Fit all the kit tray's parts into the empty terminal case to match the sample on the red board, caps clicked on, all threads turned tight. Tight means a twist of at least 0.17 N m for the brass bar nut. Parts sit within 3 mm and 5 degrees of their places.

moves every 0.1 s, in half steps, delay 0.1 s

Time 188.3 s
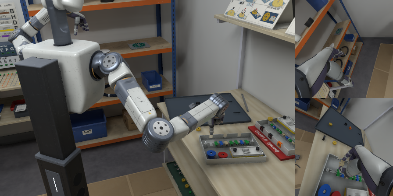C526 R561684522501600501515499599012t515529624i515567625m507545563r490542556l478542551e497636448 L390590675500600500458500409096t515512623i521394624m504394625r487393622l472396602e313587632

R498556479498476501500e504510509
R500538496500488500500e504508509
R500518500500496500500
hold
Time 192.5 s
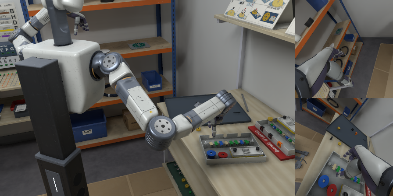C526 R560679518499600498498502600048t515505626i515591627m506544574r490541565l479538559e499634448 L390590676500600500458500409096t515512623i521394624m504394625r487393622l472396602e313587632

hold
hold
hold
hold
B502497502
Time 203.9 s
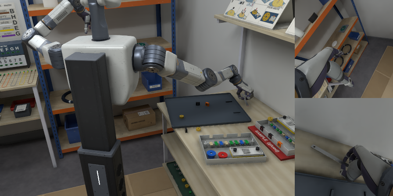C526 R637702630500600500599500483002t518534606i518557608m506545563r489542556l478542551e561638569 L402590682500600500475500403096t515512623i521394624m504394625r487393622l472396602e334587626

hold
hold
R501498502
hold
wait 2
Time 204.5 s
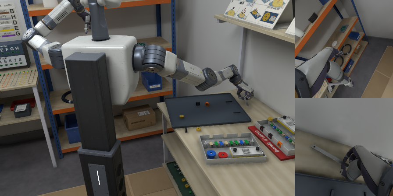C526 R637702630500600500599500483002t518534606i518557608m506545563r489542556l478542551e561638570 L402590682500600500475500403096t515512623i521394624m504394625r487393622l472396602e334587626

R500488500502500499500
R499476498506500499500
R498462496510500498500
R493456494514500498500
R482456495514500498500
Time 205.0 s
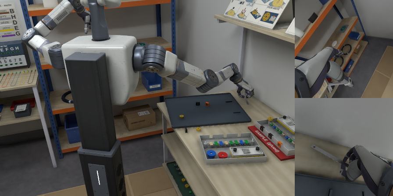C526 R637698630501600503599500483002t518534606i518557608m506545563r489542556l478542551e562639565 L402590682500600500475500403096t515512623i521394624m504394625r487393622l472396602e334587626

R474464491514500498500
R473476492510500498500
R477486492506500499500
R485492496
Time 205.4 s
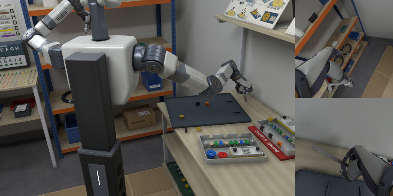C526 R633691629503599512599499483002t518534606i518557608m506545563r489542556l478542551e564643555 L402590682500600500475500403096t515512623i521394624m504394625r487393622l472396602e334587626

hold
hold
hold
R488504492500498500500
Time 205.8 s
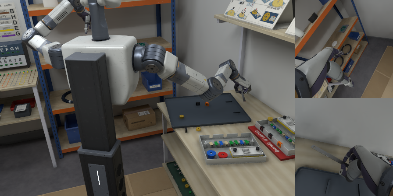C526 R631690628503599513599500483002t518534606i518557608m506545563r489542556l478542551e564644552 L402590682500600500475500403096t515512623i521394624m504394625r487393622l472396602e334587626

R476508480500494500500
R462512468502488499500
R455514461503484501500
R448518455503480501500e505508411
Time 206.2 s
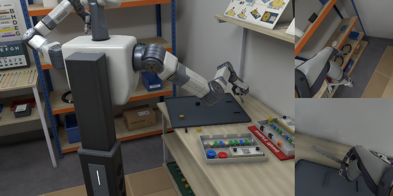C526 R625692623502599514599499490002t518534606i518557608m506545563r489542556l478542551e564647542 L402590682500600500475500403096t515512623i521394624m504394625r487393622l472396602e334587626

R445524454503476501500e505502406
R453530462503478501500
R466536471503482501500
R483536486503488501500t500508497i502491495
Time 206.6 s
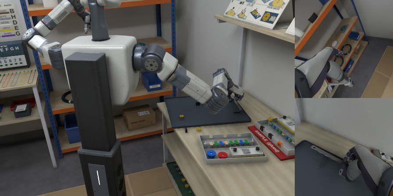C526 R616697616500599516600500503002t518534606i518557608m506545563r489542556l478542551e565647529 L402590682500600500475500403096t515512623i521394624m504394625r487393622l472396602e334587626

R493530494500492500500
R500518500
hold
Rt501508496i501493495
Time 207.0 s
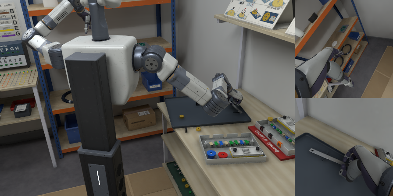C526 R615702615499599516600500508002t517533608i519555608m506545563r489542556l478542551e563649526 L402590682500600500475500403096t515512623i521394624m504394625r487393622l472396602e334587626

Rt501507496i501494496
hold
R500502500i501495497
R500506500
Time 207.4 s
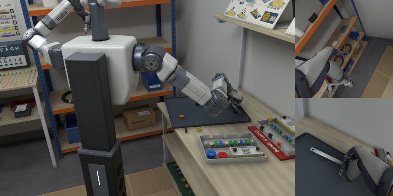C526 R615702615499599516600500508002t517533608i519555607m506545563r489542556l478542551e563649526 L402590682500600500475500403096t515512623i521394624m504394625r487393622l472396602e334587626

R500508500t500508496
R500506500
R500506500
R500500500
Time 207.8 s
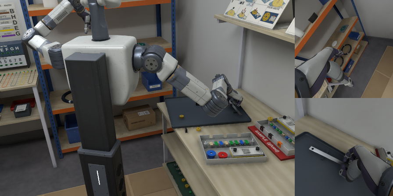C526 R615703615499599516600500508002t517533608i519555607m506545563r489542556l478542551e563649526 L402590682500600500475500403096t515512623i521394624m504394625r487393622l472396602e334587626

hold
hold
hold
hold
hold
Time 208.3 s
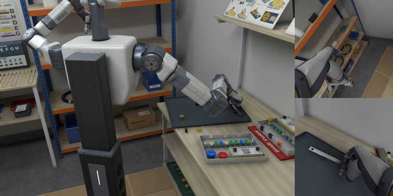C526 R615703615499599516600500508002t517533608i519556607m506545563r489542556l478542551e563649526 L402590682500600500475500403096t515512623i521394624m504394625r487393622l472396602e334587626

Rt501507496i500496497
Rt500503499i500498499
Rt500499500i500501500
Rt500496500i500503500
Rt500494500i500505500
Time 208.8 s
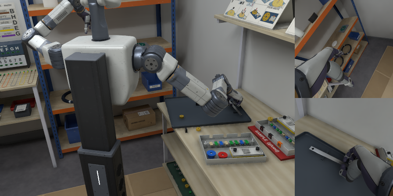C526 R615703615499599516600500508003t517533607i519557607m506545563r489542556l478542551e563649526 L402590682500600500475500403096t515512623i521394624m504394625r487393622l472396602e334587626

Rt500493499i499511500m500499505r500498503l500499503
Rm500499506r500498506
Ri499506500m500500506r501498506l501498506
Rm500500506r500500503
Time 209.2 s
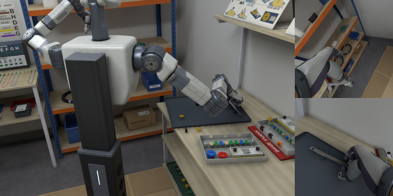C526 R615703615499599516600500508014t517526606i518567607m506544568r490540560l478541554e563649526 L402590682500600500475500403096t515512623i521394624m504394625r487393622l472396602e334587626

R499498498m500500505r500500502l500500503
Rr500500502l500500502
R500492500t500501500m500500502
R500488500r500500502
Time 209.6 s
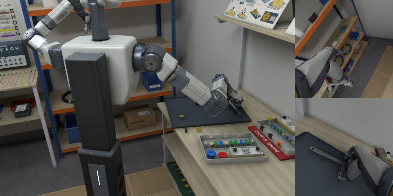C526 R615703615499599516600500508015t517526606i518567607m506544573r490540564l478540558e563649526 L402590682500600500475500403096t515512623i521394624m504394625r487393622l472396602e334587626

R499480503496500500500r500500502l501500501
R497476503491502500500
R498468505485502500500
R498466505480504500500
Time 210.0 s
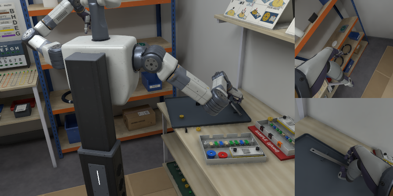C526 R614699615499599512600500507014t517527606i518567607m506544574r490540566l479539559e564648527 L402590682500600500475500403096t515512623i521394624m504394625r487393622l472396602e334587626

R498468505480502500500
R497472503484502498500
R498482501
R500490500
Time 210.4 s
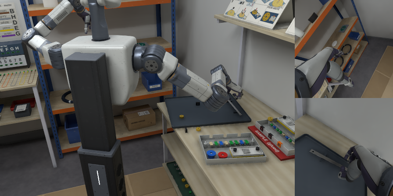C526 R614693615500600501600500506014t517527606i518567607m506544574r490540566l479539559e566646532 L402590682500600500475500403096t515512623i521394624m504394625r487393622l472396602e334587626

R500498500
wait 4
R500502500
hold
hold
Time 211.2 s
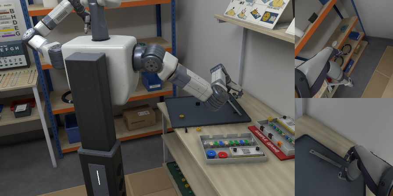C526 R614692615500600500600500506014t517527606i518567607m506544574r490540566l479539559e566646533 L402590682500600500475500403096t515512623i521394624m504394625r487393622l472396602e334587626

hold
Rt500499501i499501502m500500501
Rt501495508i499508510m499500510
Rt501482516i501522517m498511532
Rt501472516i504532514m499540547
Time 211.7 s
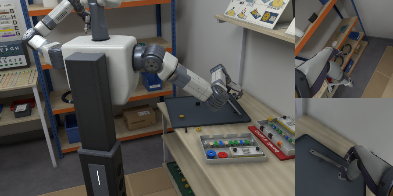C526 R614693615500600500600500506019t518524611i517572614m506543580r490540566l479539559e566646533 L402590682500600500475500403096t515512623i521394624m504394625r487393622l472396602e334587626

Rt499470509i505529506m500553540
Rt498478501i506516500m502550519
Rt497489499m502529503
Rt498495499m501513499
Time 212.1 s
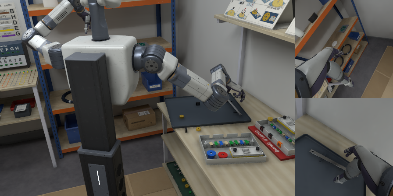C526 R614693615500600500600500506096t517491624i523606624m506598626r490540566l479539559e566646533 L402590682500600500475500403096t515512623i521394624m504394625r487393622l472396602e334587626

hold
Rm500502500
R500502500498498501500t500515501i500490501m500489500
R499502503498494501500t500511501i500488501m500488500
R499502503498492501500t500514501i500487501m500489500
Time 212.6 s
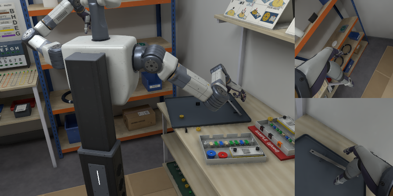C526 R614693615500600500600500506089t515495625i524599626m506600626r490540566l479539559e566646533 L402590682500600500475500403096t515512623i521394624m504394625r487393622l472396602e334587626

R500502500500494500500t500511500i500489500m500488500
Rt500512500i500489500m500488500
Rt500512500i500490500m500488500
R500502500t500511500i500489500m500488500
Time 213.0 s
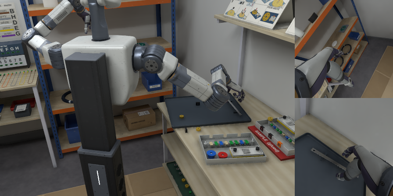C526 R614693616500600500600500510064t515508625i524586626m506587625r490540566l479539559e566645532 L402590682500600500475500403096t515512623i521394624m504394625r487393622l472396602e334587626

Rt500510500i500489500m500488500
Rt500509500i500487500m500488500
R500502500t500509500i500494500m500495500
Rt500503500i500493500m500494500
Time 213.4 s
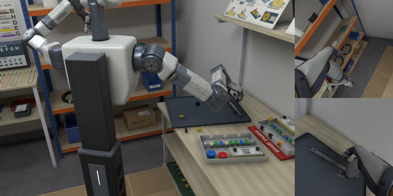C526 R614693616500600500600500510037t515520625i524573626m506572626r490540566l479539559e566646532 L402590682500600500475500403096t515512623i521394624m504394625r487393622l472396602e334587626

R500502500t500504500
R500502500t500501499i500497499m500498499
Rt500507499i500496499m500497499r500500499l500500499
R500502500t500502500i500500499m500499500r500500501l500499500
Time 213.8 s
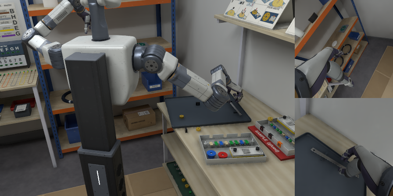C526 R614694616500600500600500510026t515526625i524566626m506567625r490540566l479539559e566646532 L402590682500600500475500403096t515512623i521394624m504394625r487393622l472396602e334587626

R500502500
R500504500i500501500r500500501l500500501
hold
hold
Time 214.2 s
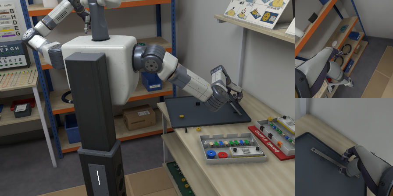C526 R614694616500600500600500510023t515528624i524566625m506566625r490540566l479539559e566646532 L402590682500600500475500403096t515512623i521394624m504394625r487393622l472396602e334587626

R500502500
hold
R500502500
R500504500
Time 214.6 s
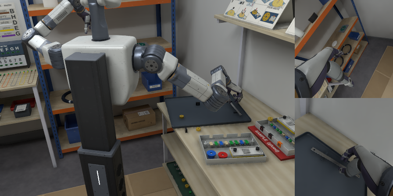C526 R614695616500600500600500510023t515528625i524565625m506566625r490540566l479539560e566646532 L402590682500600500475500403096t515512623i521394624m504394625r487393622l472396602e334587626

R500510500
R500518500
R500526500
R500530500
